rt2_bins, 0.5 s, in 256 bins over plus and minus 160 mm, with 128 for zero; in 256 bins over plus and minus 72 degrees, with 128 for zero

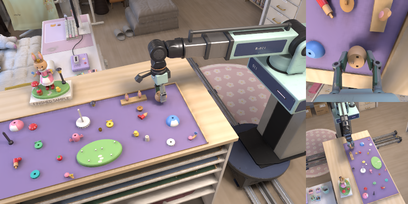R 639 -49 883, -1 11 -99, 8 -99 -11, 48. Base. Camera 876 732 1669, -17 -68 -71, -96 28 -4

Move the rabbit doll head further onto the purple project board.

0 128 128 124 128 128 128 138 128 128 128
